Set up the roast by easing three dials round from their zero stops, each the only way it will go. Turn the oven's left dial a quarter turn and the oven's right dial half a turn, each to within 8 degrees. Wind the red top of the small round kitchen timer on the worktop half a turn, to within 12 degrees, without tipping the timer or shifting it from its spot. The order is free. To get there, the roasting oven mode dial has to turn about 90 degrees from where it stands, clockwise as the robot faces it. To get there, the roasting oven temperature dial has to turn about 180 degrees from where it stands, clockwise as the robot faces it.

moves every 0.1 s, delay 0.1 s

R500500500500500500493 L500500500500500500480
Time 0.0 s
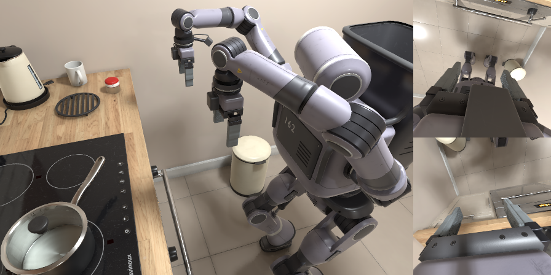C541 R479633488499600500530500405094e537593528 L511620392500600500471500596094e566583349

R497500505501499502500 L499503498500500501500
R493500513503497504500 L498507495500501503500
R488500524505494507500 L496513492499502505500
R483500533508491511500 L494518489499502507500
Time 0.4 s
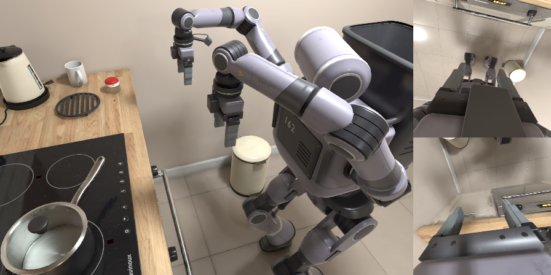C541 R477633491495600502532504405087e538593529 L511622391497600500472499596074e567583347

R479501538509489513500 L492521487499502508500
R478501539510489513500 L492522485499502508500
R477501538510489513500 L492522485498502508500e508501484
R477501537510489513500 L491522486498502509500
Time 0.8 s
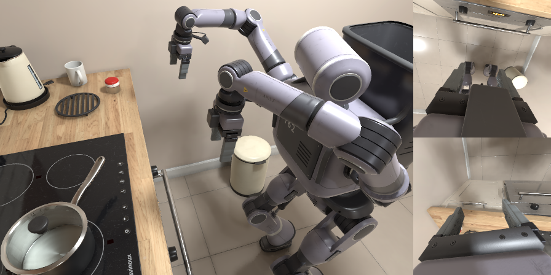C541 R468634507476596513544522413087e541597535 L507631385486599498475498597074e569585340

R478501536509489513500 L491520487499502509500
R478502535510489512500 L491521486499502509500
R477503533510489512500 L492521486499502509500
R477503531510489512500 L492521486498502509500
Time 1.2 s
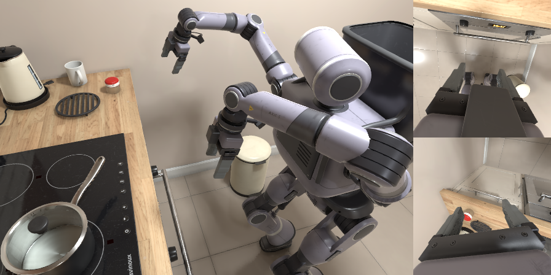C541 R458634522456588520551542425087e544604542 L504640380473596497478497598074e572586334

R478503530510489513500 L490520486499502509500
R478504529511489512500 L490519486499501509500e505503490
R478505526511489512500 L490519487499501509500e506502491
R478505524510488512500 L491518487499501510500
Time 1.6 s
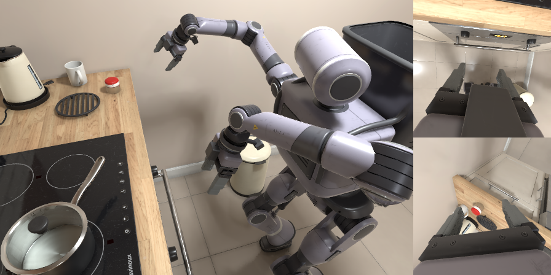C541 R448636534438575523553561442087e546613548 L500649374461592495480496598074e574588328

R479506522510488511500 L490518487499501510500
R480506520511488511500 L490517488499501509500
R481507517511488511500 L490517488500501509500
R482508515511489511500 L489516489500501510500e498513486
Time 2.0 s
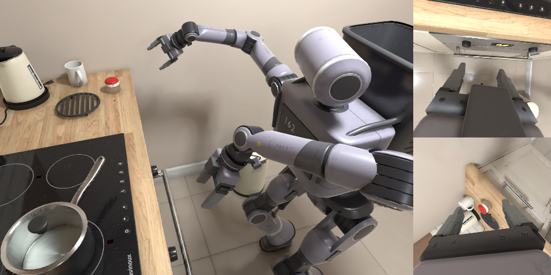C541 R440638543423560521550577461087e547624552 L495656368448585495483495598074e575590324

R482508513511489512500 L489515489501501510500e497515485
R482508510511489512500 L488514490501500510500e497516486
R484508509511489511500 L488512492501500510500e496518486
R485507507512489511500 L488511492502500509500e496519486
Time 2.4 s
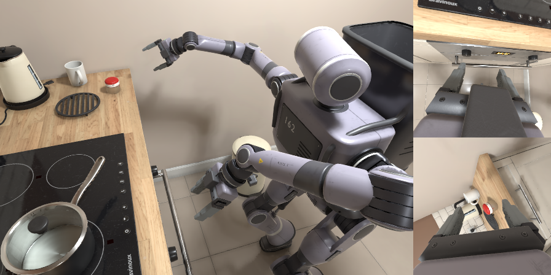C541 R432641548411543516540590482087e548638554 L491662364436577496484492598074e574595319

R485506506513490511500 L488510492503499509500
R485507505513490511500 L489510493502499510500
R485507505514491510500 L491511494501499510500
R485506504514492510500e501491501 L492511494501499510500
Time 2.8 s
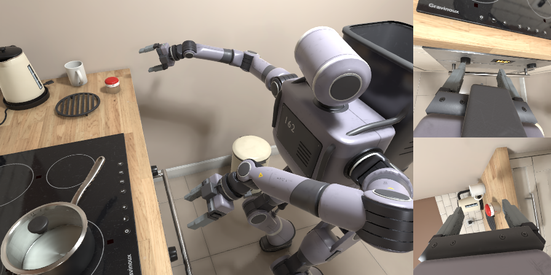C541 R426644550404526508527596504087e548647554 L486667361426568497485487598074e573602314

R487503503513494509500 L493510494501498509500
R491502503510496507500 L496508496501499507500
R494500503508497505500e497476499 L497505497500499505500e496506496
R494503501508497504500e495483498 L498506497500499504500
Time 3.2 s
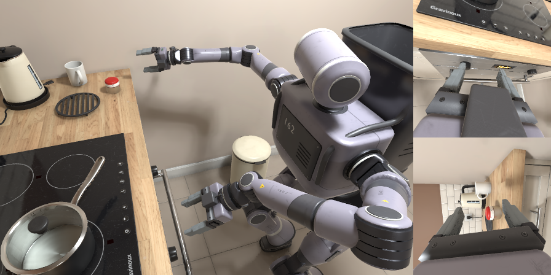C541 R421645552401513504514596523087e547641554 L484671359419559497485484598074e572609311

R493502500508497504500 L498506498500499504500
R493503499507497504500 L499507498500499505500
R494500500507498504500 L499505498499499505500
R494501500508498504500 L499506498500499504500
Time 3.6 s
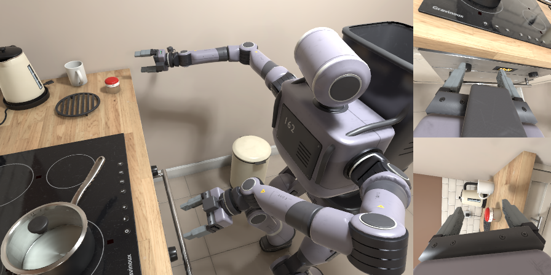C541 R418646551400507501507594534087e545637553 L483673358415553495484483597074e570613309

R494501501508498504500 L498506498500498504500
R494502500508498503500 L499506498500498504500
R494501499509498503500 L500506498499498505500
R493500498509498504500 L500507498499499505500
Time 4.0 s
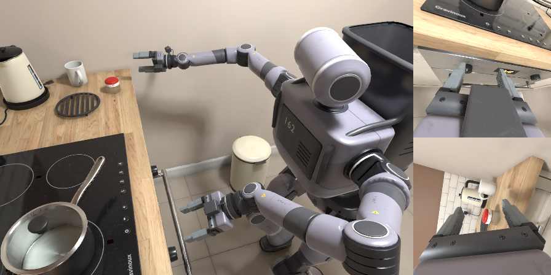C541 R416647551400503499502590544087e543639552 L482675357413548493483483597074e569617308

R493500498509498504500 L500508498500499505500
R491501497513497504500 L500509497500497506500e494512500
R489500495517497504500 L501512497499496508500
R487499493519497503500e483487490 L502514497499496509500e492524500
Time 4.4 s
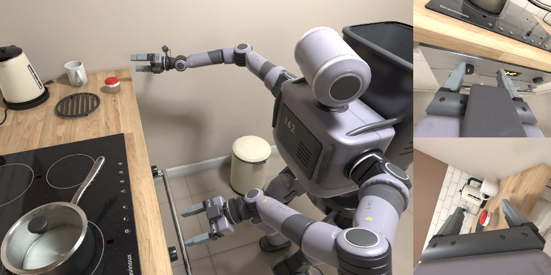C541 R412647550400498496496581559087e539638550 L482679356409540489481482597074e567622308

R487499492519498502500e483485489 L503515497499496509500e495532498
R488495491519498501500e484483488 L503513497499496509500e496530498
R489497490519498499500e486484488 L503514497499496509500e494526502
R489495489519498497500e487483488 L503513497499496509500
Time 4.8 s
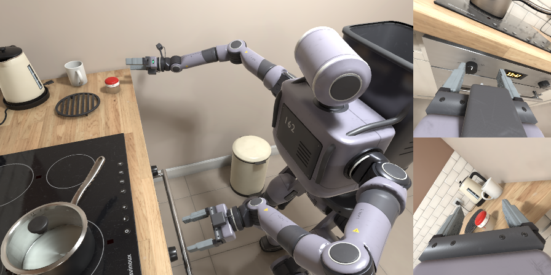C541 R407646547400496492492562578087e532632546 L484685354406528483478481596074e565633307

R489495487520498496500 L503514497499496509500
R489494486519497496500 L502513497500496509500e495525505
R489496485519497496500 L501514497500496509500e498531504
R488495485519497496500 L499513497499496509500e498529505
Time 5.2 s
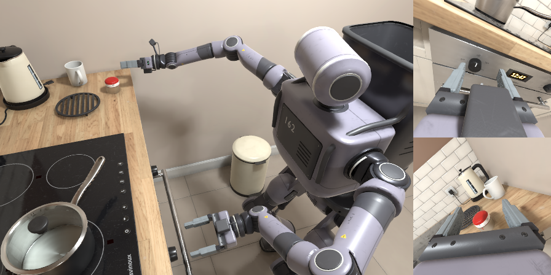C541 R403644541401504489491538592087e527626541 L485690353404516477474479594074e562643309

R488497485519497495500 L498513496499496509500
R487499486518496496500 L495511495500496508500
R487502487517496496500 L493510495500497507500
R487506489513496497500 L492507496500498505500
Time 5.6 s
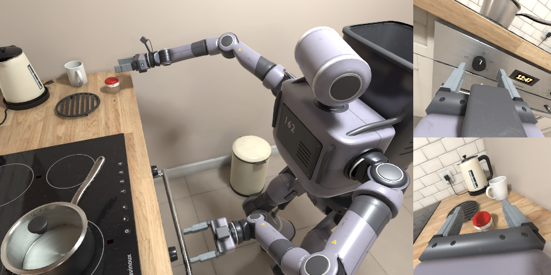C541 R397643535402513486487512598087e522620533 L483696351404504472472476593074e561653311

R488507491510497498500 L493504497
R491509495 L494501498500500501500
R495506497502500499500 L496500499
R498504499501500500500
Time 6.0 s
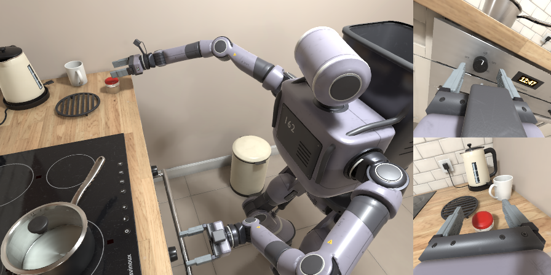C541 R393646532403517484484501599087e515620525 L480697350404500471472475593074e560656313

hold
R500500500500500500500
R500500501
hold
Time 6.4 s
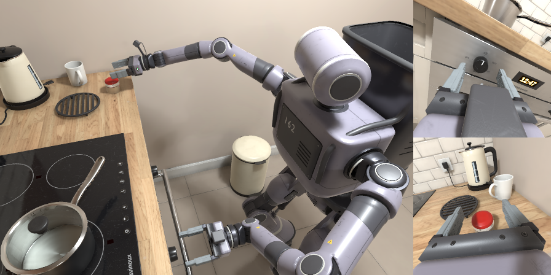C541 R393647532403517485484500599087e515621525 L480697350404500471472475593074e560656313

hold
R510500502
R522500504
R533498506
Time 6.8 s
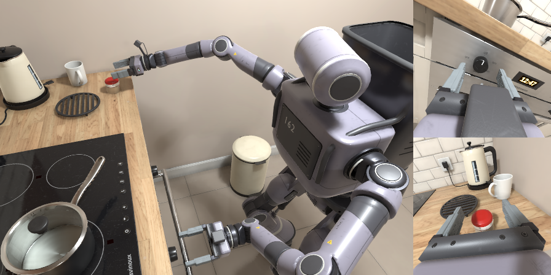C541 R395647532403517485484500599087e516620526 L480697350404500471472475593074e560656313

R537499504499499501500
R539499504
R538499505
R532500503500499500500
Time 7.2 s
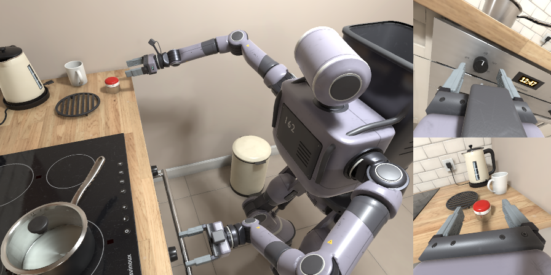C541 R411646535403516484484500599087e532621543 L480697350404500471472476593074e560656313

R525500502
R520500502
R519500503
R518500502
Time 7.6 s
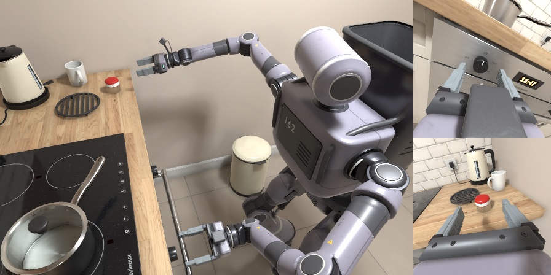C541 R421646536403516483483500599087e545626552 L480697350404500471472476593074e560656313

R516500502
R510499501499499501500
hold
R500500500500500500500
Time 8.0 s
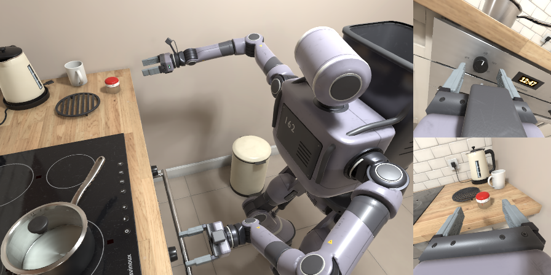C541 R427646537403515482482501598087e551628554 L480697350404500471472476593074e560656313

R500500500
hold
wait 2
R500500501
R500500503500501500500
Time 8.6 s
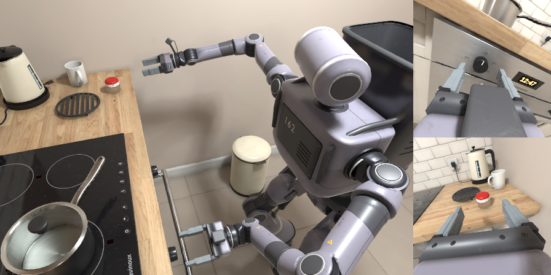C541 R427646537403516483483501598087e551628554 L480697350404500471472475593074e560656313

R500500505
R500501507499502500500
R500501509499502500500
R501502510499503500500
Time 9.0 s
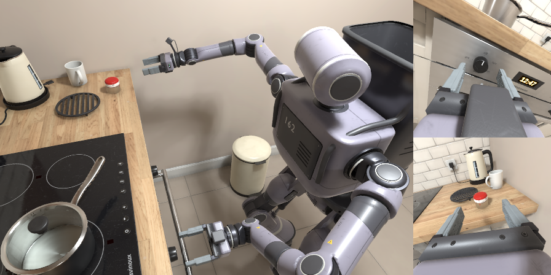C541 R427646539402515485485502599087e551629555 L480697350404500471472475593074e560656313

R501502511499503500500
R500504511498503500500
R499505512498503499500
R499505512498504499500e500512502
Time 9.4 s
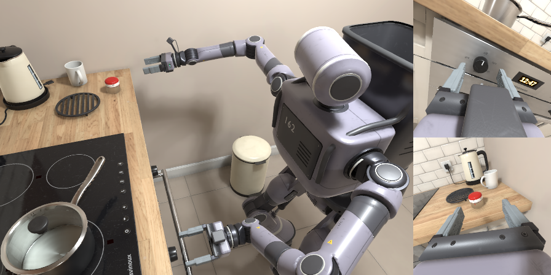C541 R427648544402515488489504599087e552631555 L480697350404500471472475593074e560656313

R498505511498503499500e500513501
R497506508498502500500e497513501
R496508507498502499500e497512501
R495505504498502499500e495510499
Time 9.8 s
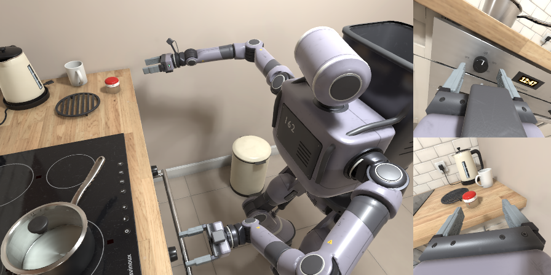C541 R426650548402516492493506600087e552635556 L480697350404500471472476593074e560656313

R494505501498502499500e494508500
R494505500499501499500e494508498
R492503497499500498500
R491501494499499498500
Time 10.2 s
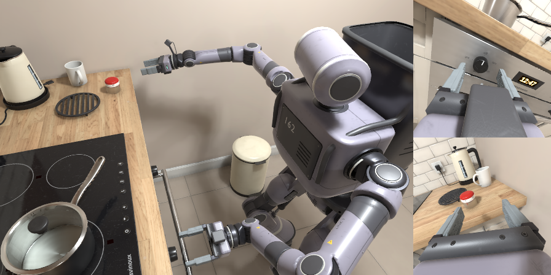C541 R423652548402518493495509599087e550639555 L480697350404500471472475593074e560656313

R491498492e490505496
R491496491500498500500e491504497
R490494490501497499500
R490493489501497499500
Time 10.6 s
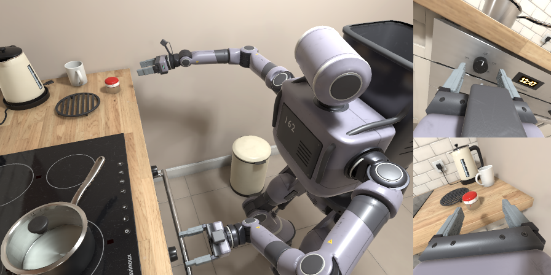C541 R420651545402519491493509599087e546642554 L480697350404500471472476593074e560656313

R491490488502498500500
R492488489503498500500
R492486490503497500500e492481496 Le499500500
R493485491503497501500e493476497 Le499499500
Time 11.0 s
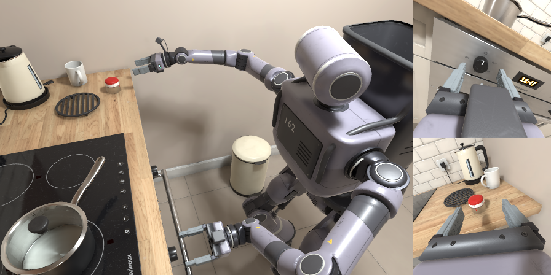C541 R416647540403520488489506599087e541645551 L480697350404500471472476593074e560656313

R494482494503498501500e494477496
R494479496504498501500e494480496
R494475496504498501500e495481496
R496476496505498501500e496483496
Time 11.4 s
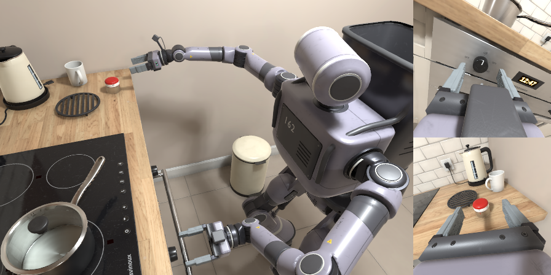C541 R414642537403520485486503599087e539640550 L480697350404500471472476593074e560656313

R498483497504499501500e498490498
R498490498502499501500e498494498
R498490498502499501500e498494498
R499491499
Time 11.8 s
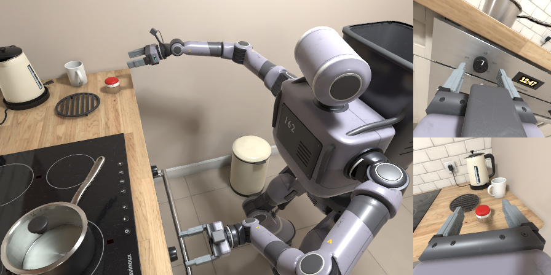C541 R412635536403519484484498599087e537635549 L480697350404500471472476593074e560656313

R500494500
hold
hold
R499500499
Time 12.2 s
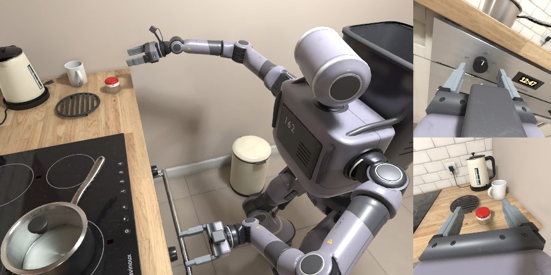C541 R412633535403519484484497599087e537633549 L480697350404500471472475593074e560656313

R491504497 L498500498
R482508495500500499500 L496501496
R474512493500500498500 L494501495
R471514492500500498500 L493500496
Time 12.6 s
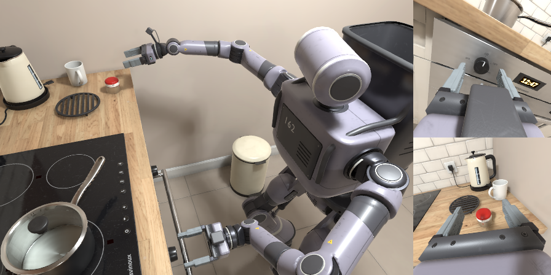C541 R407635534403520484483497599087e534633547 L479697349404500471472476593074e560656313

R470518492499500498500 L492500497
R471521493499500497500 L491500497
R474526493 L491501498
R478528494500500498500 L492500497e496498504
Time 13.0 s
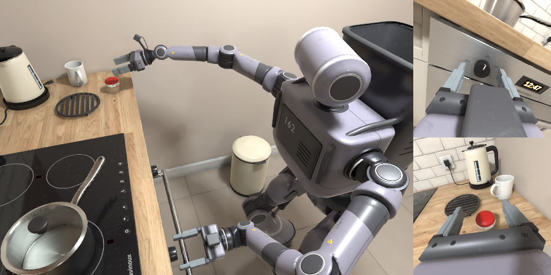C541 R395643530404523484483499599087e521634537 L476697347404500471472475593074e560656313

R482527497 L493500498
R486523498 L493500498
R490518499 L495501499
R494512499 L497500500
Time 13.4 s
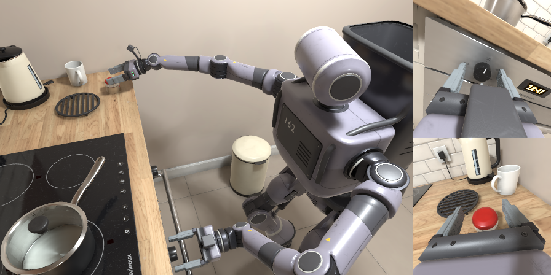C541 R388654529404524483483499598087e512641526 L473697346404500471472475593074e559655314

R497506499
R499501500
hold
hold
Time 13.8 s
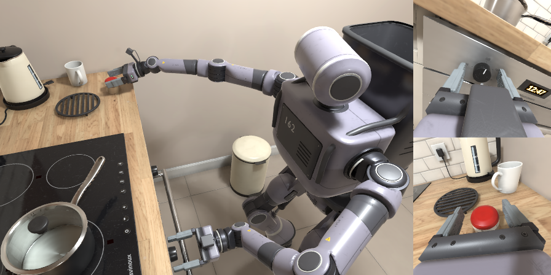C541 R387656528404524483483499599087e510643523 L472697346404500471472475593074e559655314

hold
R501500501499500500460
R501501502499501500460
R501501502499501500460
R500500500500500500500
hold
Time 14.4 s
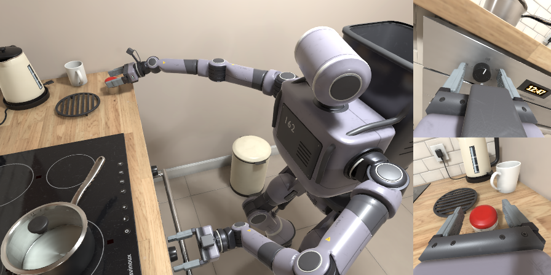C541 R387656529404524484484500599087e511643524 L472697346404500471472475593074e559655314

R500500499500500500460
R500500500500500500490
R500501500500500500490
R500507500501500499490
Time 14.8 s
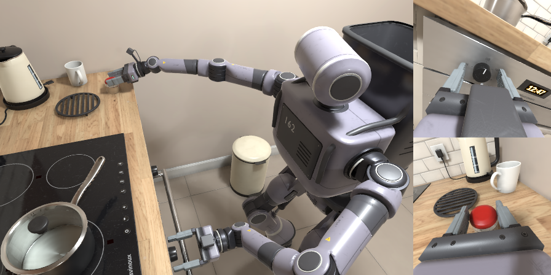C541 R387656529404524484483500599061e511643523 L472697346404500471472475593074e559655314

R500514500501499498500
R500519499501499497500
R500523499502499496500 L499501500
R500524499
